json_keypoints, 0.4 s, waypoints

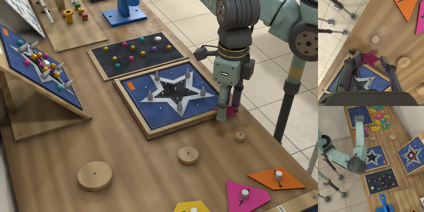R 534 66 70, 0 1 -100, 81 59 0, 51. Base. Camera 979 637 681, -32 -69 -65, -90 44 -2
{"arm": {"points": [533.8, 64.4, 190.2, 505.0, 44.6, 70.1, 562.4, 86.5, 70.4]}, "base": [0.0, 0.0, 0.000]}

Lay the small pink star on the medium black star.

{"arm": {"points": [570.1, -65.8, 188.3, 544.6, -83.4, 68.1, 596.8, -47.3, 68.5]}, "base": [-0.1, -0.1, 0.000]}
